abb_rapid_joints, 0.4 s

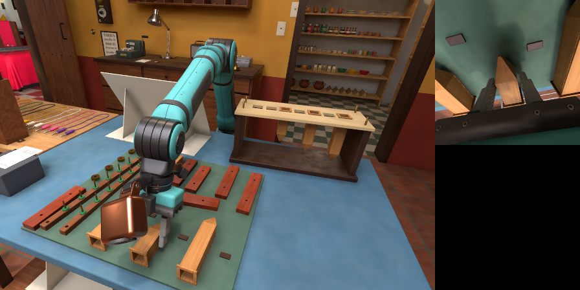R joints 11 30 75 -2 59 6, 984 -192 815, 26 -8 -96, 29 96 0, 43. Base. Camera 1351 -55 1248, -88 -1 -47, -3 100 4
MoveAbsJ [11.4,30.0,74.8,-1.7,59.1,6.3], vmax, fine, tool0;
g_MoveTo 43.1;
Set_base [0.0,0.0,0.0];

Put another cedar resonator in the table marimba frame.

MoveAbsJ [11.5,30.0,74.8,-1.6,59.2,6.3], vmax, fine, tool0;
g_MoveTo 31.5;
